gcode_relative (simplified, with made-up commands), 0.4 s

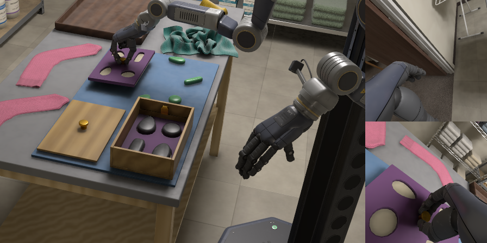R 445 -526 66, 0 0 -100, 82 -57 0, 8, tips 16 35 123, 23 58 125, 6 58 124, -10 41 57, -21 40 52. L 397 332 285, 0 0 -100, -100 0 0, 96, tips 15 12 123, 21 -106 124, 4 -106 125, -13 -107 122, -28 -104 102. Base. Camera 961 1121 1025, -34 -75 -57, -93 36 8

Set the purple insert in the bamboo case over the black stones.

T1 G91 G1 X1.5 Y57.1 Z52.0 A0.0 B0.0 C0.0 S0.0
T1 M100 (ring) 0.2 1.8 -0.5
T1 M100 (little) -0.4 1.0 -1.0
